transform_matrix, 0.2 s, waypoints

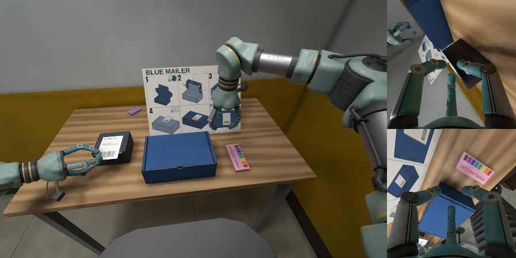R 562 -167 929, 4 0 -100, -100 -1 -4, 48, tips 0 -32 147, 28 16 147, -28 16 147. L 507 279 861, 47 -81 -34, -17 29 -94, 25, tips 0 21 146, 17 -10 145, -17 -10 145. Base. Camera 109 -9 1320, 74 -9 -67, -12 -99 0
right matrix: 0.007 -0.999 0.039 0.562 -1.000 -0.008 -0.002 -0.167 0.003 -0.039 -0.999 0.929; gripper: 0.048; thumb: 0.000 -0.032 0.147; index: 0.028 0.016 0.147; middle: -0.028 0.016 0.147
left matrix: -0.864 -0.173 0.474 0.507 -0.504 0.288 -0.814 0.279 0.004 -0.942 -0.336 0.861; gripper: 0.025; thumb: 0.000 0.021 0.146; index: 0.017 -0.010 0.145; middle: -0.017 -0.010 0.145
base: 0.000 0.000 0.000

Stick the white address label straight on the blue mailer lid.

right matrix: 0.008 -0.999 0.039 0.561 -1.000 -0.008 -0.001 -0.167 0.002 -0.039 -0.999 0.929; index: 0.027 0.016 0.147
left matrix: -0.863 -0.172 0.474 0.508 -0.505 0.289 -0.814 0.278 0.003 -0.942 -0.337 0.861; gripper: 0.023; thumb: 0.000 0.020 0.146; index: 0.016 -0.009 0.146; middle: -0.016 -0.009 0.146
